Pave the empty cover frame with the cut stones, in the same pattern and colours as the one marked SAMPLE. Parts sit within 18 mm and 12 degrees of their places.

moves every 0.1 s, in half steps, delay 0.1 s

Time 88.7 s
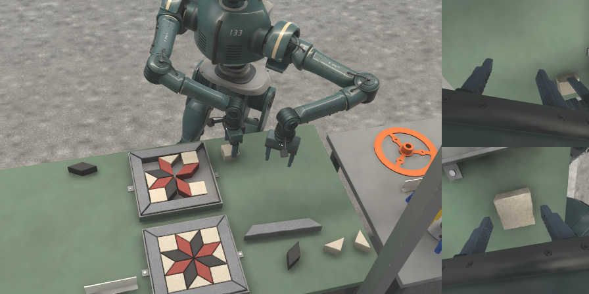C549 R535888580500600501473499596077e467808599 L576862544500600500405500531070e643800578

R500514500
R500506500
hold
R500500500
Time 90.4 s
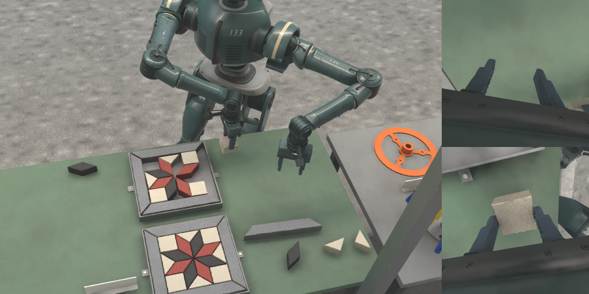C549 R533878580500600501473499596057e463802599 L586863535500600498402500520063e645798581

R427486477500502500500 L570514435494482500500
R411494475 L574516433494482500500
R405498473 L574518433494482500500
R401500470 L576522433494482500500
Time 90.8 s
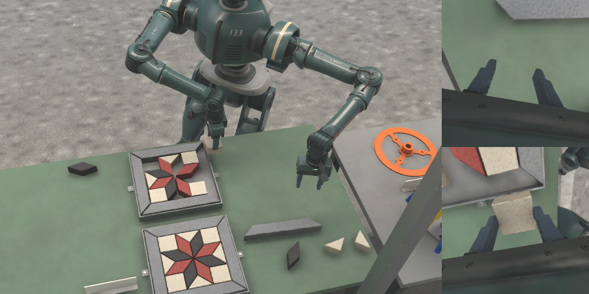C549 R518874575500600501473499596057e450799602 L601866520499600494400500506060e646798583

R401502470 L574524433496482500500
R403502472500502500500 L574524433496482500500
R403502472 L574524433494482498500
R401502470 L576526433494482498500
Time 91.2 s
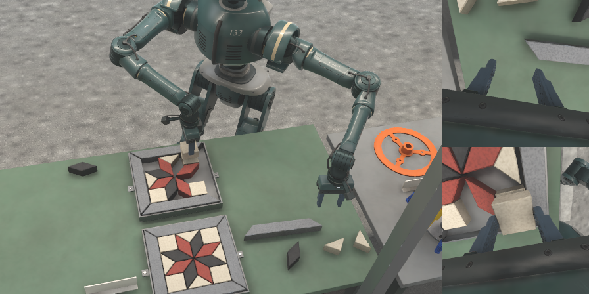C549 R493875568501600501474499597057e436799609 L620872504500600491400499491060e644800579

R401502470 L576528433494482498500
R407504475 L572530437494482498500
R417502477500502500500 L566528442494482498500
R429502479 L558522450496484498500
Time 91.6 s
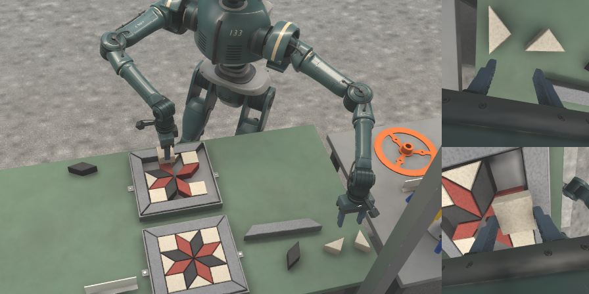C549 R475875563501600501474499597057e427799616 L635877491502599488402499479060e637807572

R445500484 L543518460496486498500
R464500491 L527512473496490500500
R480498493 L517506485498494500500
L508502492498496498500
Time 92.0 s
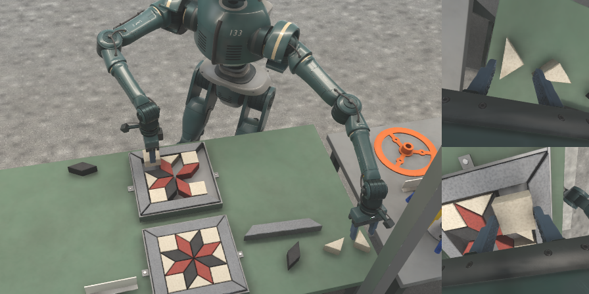C549 R462876559501600501475499597057e423800620 L645882483503599486405499468060e628812563

hold
hold
R500498500 L500500500500500500500
R500498500
R500502500 L498506500
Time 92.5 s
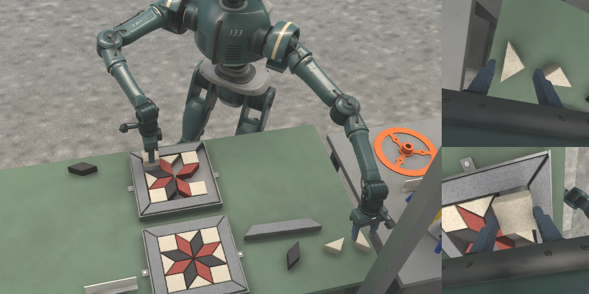C549 R461876559501600501475499597057e423800620 L646882482505599485406499466060e626813562

R500508500 L500518500
R500516500 L500526500
R500520500 L500530502
R500524500498500500500 L500526502500500500491
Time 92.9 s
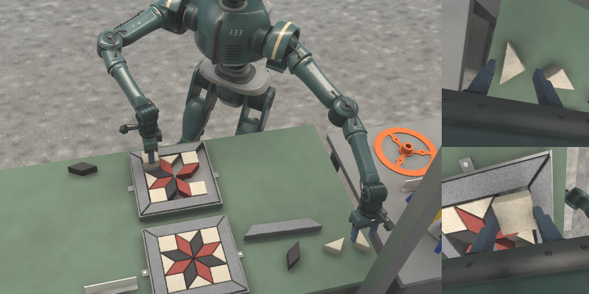C549 R461878559501600501475499597057e423801620 L646885482504599485406499467060e624814561

R500528500 L500518500
R500528500 L500510500500500500468
R502524498
R502516498
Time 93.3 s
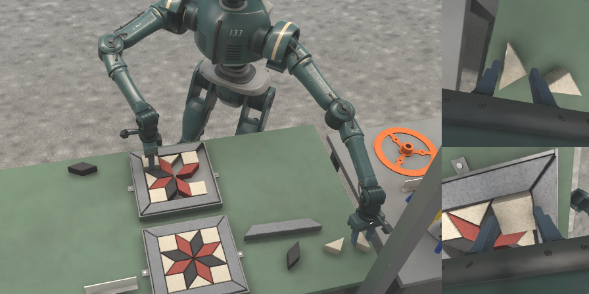C549 R461885559501600500475500597057e424805619 L646890482504599485406499466042e622817560

R500510500
R500504500
hold
R500500500500500500510
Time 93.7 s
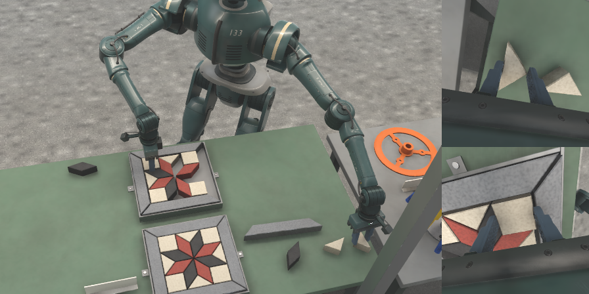C549 R461888558501600500475500597057e425806619 L646890482504599485406499466039e622817560

R500498500500500500506
hold
hold
hold
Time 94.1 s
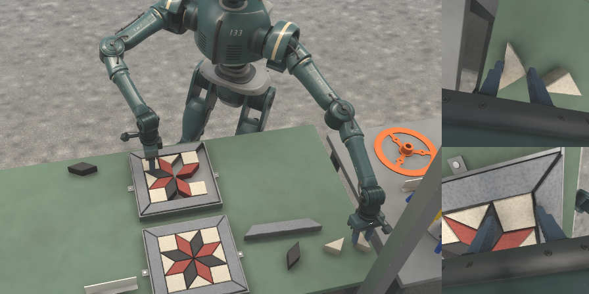C549 R461887558501600500475500597063e425806619 L646890482504599485406499467039e622817560

hold
hold
hold
L500498498
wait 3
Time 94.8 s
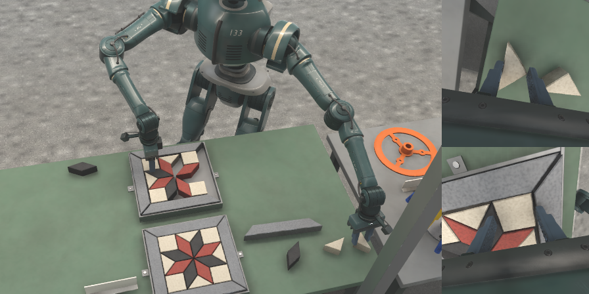C549 R461887558501600500475500597063e425806619 L646890482504599485406499467039e622817560

R500488500 L500484500
R500476500e496480502 L500468498
R496468500500502500500 L498450500
R488468500500504500497 L492440502500502500500
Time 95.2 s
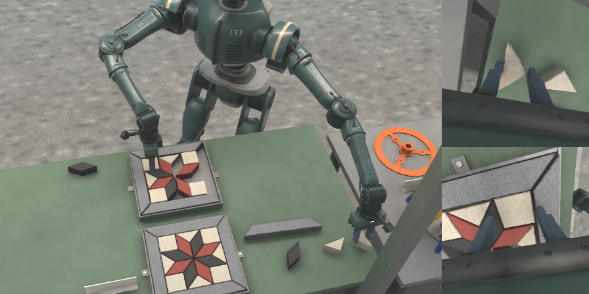C549 R461884558501600500475500597063e424804619 L646885482504599485406499467039e623815561

R480474499500508500500 L478446505500508500500e533466519
R474482499500510500500 L462456507500516500500
R466492497500510500500 L440472512500524500500
R462498497500508500500 L419484517500528502500
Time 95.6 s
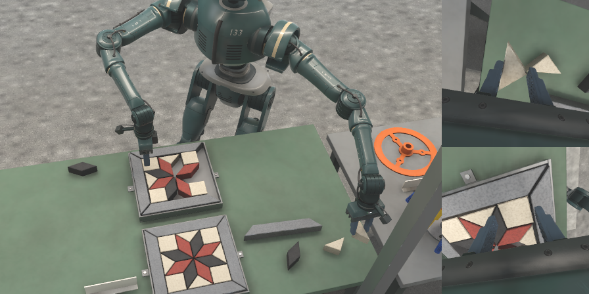C549 R456879558501600500481500598060e422801621 L639874483504599485403500475039e630808565

R462502499500508500500 L405494521500528502500
R460502499500510500500 L397498522500528500500
R460502497500510500500 L395500522500530500500
R462502497500508500500 L395500522502530500500
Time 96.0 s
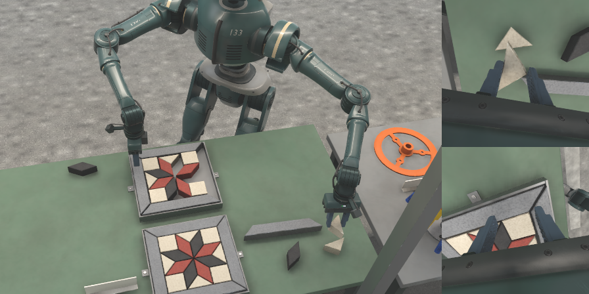C549 R448879557501600500488500599060e420801623 L618873487501599484400500497039e635806569

R462502497500508500500 L397500524502530500500
R460502497500510500500 L393500524500530502500
R462502499500510500500 L395500524500528502500
R462502499500508500500 L395500526500528500500
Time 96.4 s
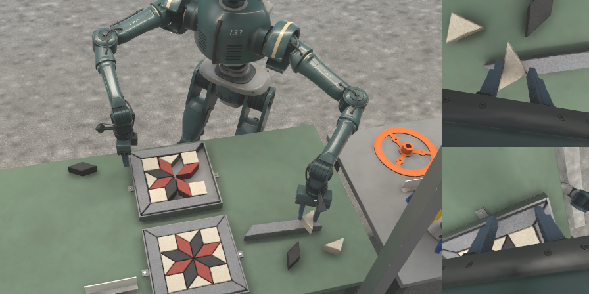C549 R439880556501600500495500600060e418802625 L595873492497599485402500519039e633808567

R460502497500508500500 L395500526500530500500
R460502497500510500500 L395500528500530500500e469508475
R462502497500510500500 L395500528500530500500e463510473
R462502497500510502500 L395500528500528502500e457514470
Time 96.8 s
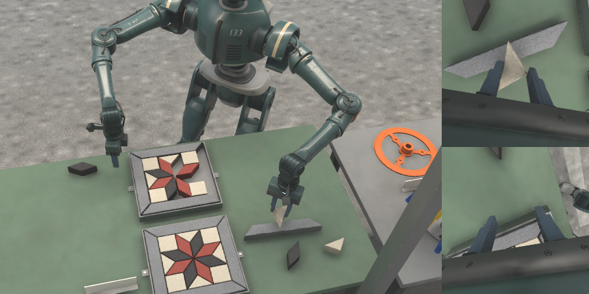C549 R431880556501600500502500600060e417803626 L572873498494599485409501541039e627810562

R462502497500508502500 L397502528500528502500e453512470
R462504499500508500500 L399502528500530500500
R460502499500510500500 L397502528500530500500
R460502497500510500500 L397502528500528500500
